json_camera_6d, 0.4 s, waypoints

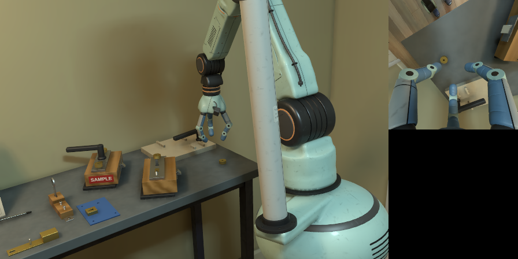R 65 21 1486, 5 94 34, -93 -8 37, 53, tips 0 -34 147, 29 17 146, -30 17 147. Base. Camera 654, -6 -94 -35
{"arm": {"position": [0.065, 0.021, 1.486], "rotation": [-0.375, 0.335, -0.865, -0.926, -0.085, 0.368], "gripper": 0.053, "thumb": [0.000, -0.034, 0.147], "index": [0.029, 0.017, 0.146], "middle": [-0.030, 0.017, 0.147]}, "base": [0.000, 0.000, 0.000]}

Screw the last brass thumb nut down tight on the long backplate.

{"arm": {"position": [0.097, 0.056, 1.507], "rotation": [0.171, 0.328, -0.929, -0.983, 0.120, -0.139], "gripper": 0.053, "thumb": [0.000, -0.034, 0.147], "index": [0.029, 0.017, 0.146], "middle": [-0.030, 0.017, 0.147]}, "base": [0.000, 0.000, 0.000]}
